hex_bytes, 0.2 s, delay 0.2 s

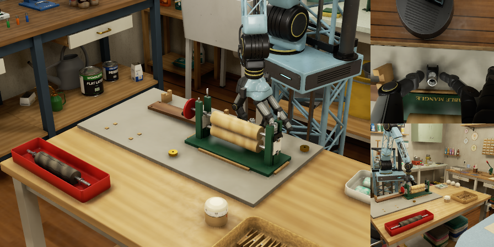R 205 888 1655, 0 100 1, 76 0 -65, 36, tips 0 -31 176, 30 125 157, 0 28 178, -30 125 157. Base. Camera 936, -1 47 88, 100 2 0

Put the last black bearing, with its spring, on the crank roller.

800800800800800800C33800800800800800800800800800800800800800800800
